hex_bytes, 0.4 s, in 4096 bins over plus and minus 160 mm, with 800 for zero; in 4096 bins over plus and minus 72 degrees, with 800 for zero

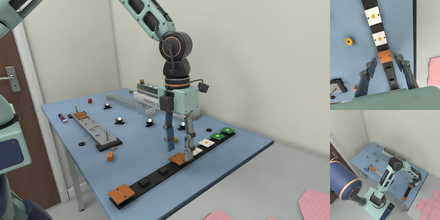R 28 302 501, 0 100 0, 67 0 -74, 60. Base. Camera 355, -2 34 94, 100 4 0

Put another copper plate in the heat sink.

8017FA8CF800800800905800800800
